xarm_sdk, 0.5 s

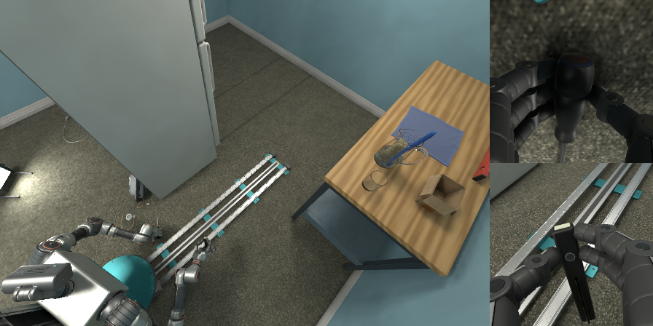R 519 -332 345, 84 26 -48, 30 -95 0, 14, tips 0 -18 144, 23 11 146, 0 14 146, -23 86 142. L 382 115 22, 0 0 -100, -68 74 0, 27, tips 0 23 145, 23 -20 147, 0 -21 146, -23 -20 146. Base. Camera 465 -623 1855, 43 21 -88, 48 -88 3
right.set_servo_cartesian([519.5, -332.1, 344.7, 180.0, -61.5, 17.5])
right.set_gripper_position(95)
right.move_thumb(0.0, -17.8, 144.0)
right.move_index(23.0, 10.9, 145.8)
right.move_middle(0.0, 14.1, 146.2)
right.move_ring(-23.0, 86.2, 141.8)
left.set_servo_cartesian([382.2, 114.9, 22.5, -179.8, 0.2, -137.5])
left.set_gripper_position(181)
left.move_thumb(0.0, 23.3, 144.7)
left.move_index(23.0, -19.8, 146.6)
left.move_middle(0.0, -21.3, 146.3)
left.move_ring(-23.0, -20.4, 146.5)
base.move(0.0, 0.0, 0.0)

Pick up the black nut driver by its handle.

right.set_servo_cartesian([519.4, -332.1, 344.9, 179.9, -61.5, 17.5])
right.set_gripper_position(0)
right.move_thumb(0.0, 3.4, 134.4)
right.move_index(23.0, -2.3, 139.7)
right.move_middle(0.0, -5.4, 137.6)
right.move_ring(-23.0, 86.1, 141.8)
left.set_servo_cartesian([382.3, 114.6, 64.3, -179.8, -0.1, -137.3])
left.set_gripper_position(80)
left.move_thumb(0.0, -0.4, 135.3)
left.move_index(23.0, -6.8, 142.6)
left.move_middle(0.0, -9.4, 142.4)
left.move_ring(-23.0, -8.6, 142.6)
base.move(0.2, -0.1, 0.0)
